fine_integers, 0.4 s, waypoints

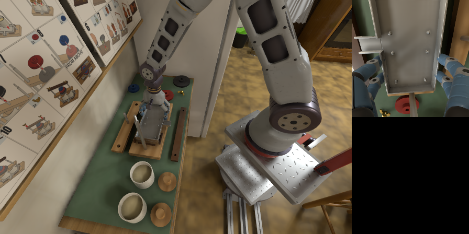R 575 -382 86, 7 -3 -100, 76 -64 7, 96, tips 18 -55 147, 18 57 147, -18 57 147, -18 -55 147. Base. Camera 742 97 688, -31 -53 -79, -86 51 0
57488,-38248,8636,27983,12986,726,9617,1840,-5498,14692,1842,5719,14748,-1842,5709,14733,-1842,-5509,14724,0,0,0

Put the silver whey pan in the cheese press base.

57568,-38464,7748,27851,12873,779,8127,1842,-1391,14082,1842,-168,13530,-1842,-174,13533,-1842,409,13327,2,1,1
